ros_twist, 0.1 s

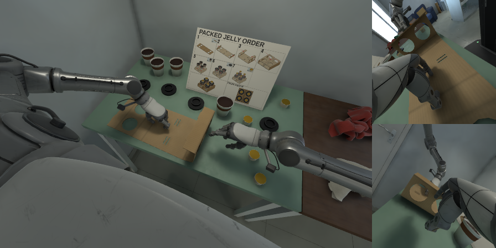R 438 54 88, -3 53 -85, -4 84 53, 49, tips 11 7 134, 16 96 136, 7 47 80, -11 43 72. L 421 346 7, 0 -1 -100, -6 100 -1, 30, tips 15 -19 122, 16 -83 124, 7 -47 81, -11 -43 71. Base. Head 28 57. Camera 114 34 667, 48 26 -84, 47 -88 0

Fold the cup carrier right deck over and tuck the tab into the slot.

right_twist: {linear: {x: -0.004, y: 0.073, z: -0.002}, angular: {x: 0.16, y: 0.01, z: 0.00}}
right_gripper: {position: 0.049}
right_thumb: {thumb_x: 0.000, thumb_y: 0.000, thumb_z: 0.000}
right_index: {index_x: 0.000, index_y: 0.000, index_z: 0.000}
right_middle: {middle_x: 0.000, middle_y: 0.000, middle_z: 0.000}
right_ring: {ring_x: 0.000, ring_y: 0.000, ring_z: 0.000}
left_twist: {linear: {x: 0.000, y: 0.000, z: 0.000}, angular: {x: 0.00, y: 0.00, z: 0.00}}
left_gripper: {position: 0.036}
left_thumb: {thumb_x: 0.000, thumb_y: 0.000, thumb_z: 0.000}
left_index: {index_x: 0.000, index_y: 0.000, index_z: 0.000}
left_middle: {middle_x: 0.000, middle_y: 0.000, middle_z: 0.000}
left_ring: {ring_x: 0.000, ring_y: 0.000, ring_z: 0.000}
cmd_vel: {linear: {x: 0.000, y: 0.000}, angular: {z: 0.00}}
head: {pan: 0.00, tilt: 0.00}
